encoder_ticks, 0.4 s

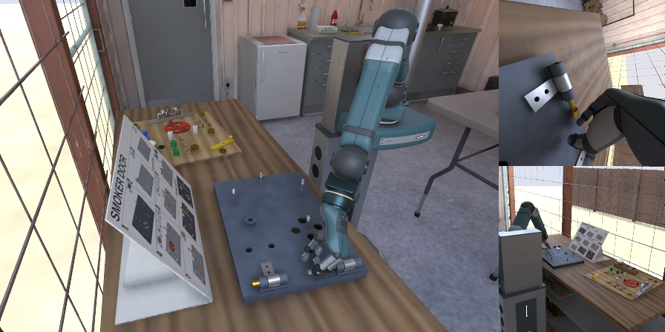R joints 47 43 94 0 -54, 502 -498 48, -16 -55 -82, 99 -11 -12, 9, tips 16 29 125, 16 64 126, 6 43 74. Torso joints 630. Base. Camera 888 -766 581, -80 26 -53, 30 95 1
2581,2540,3115,2044,1432,9,16,29,125,16,64,126,6,43,74,630,0,0,2048

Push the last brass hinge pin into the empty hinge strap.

2568,2522,3152,2026,1434,9,15,30,125,16,64,126,6,43,74,630,0,0,2048
